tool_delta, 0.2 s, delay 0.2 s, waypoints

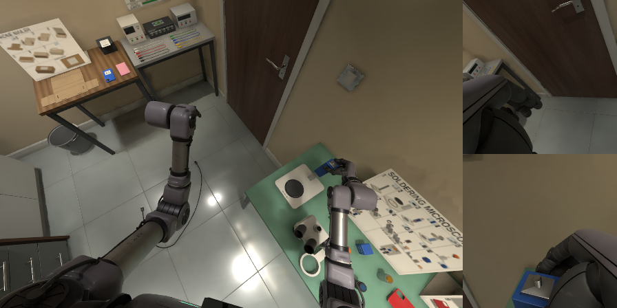R 457 696 261, -32 78 54, 85 -1 53, 33, tips 15 22 124, 23 70 125, 5 70 126, -13 69 122, -32 64 110. L -164 570 394, 0 100 0, -23 0 -97, 96, tips 15 12 123, 26 -105 124, 5 -106 125, -16 -106 122, -40 -102 103. Base. Head 13 65. Camera 922, 0 91 42, 100 0 0

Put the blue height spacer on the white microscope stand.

R455499555500500500486t502522494i499488497m500492498r500497499l500500500 L500500500 B500500500
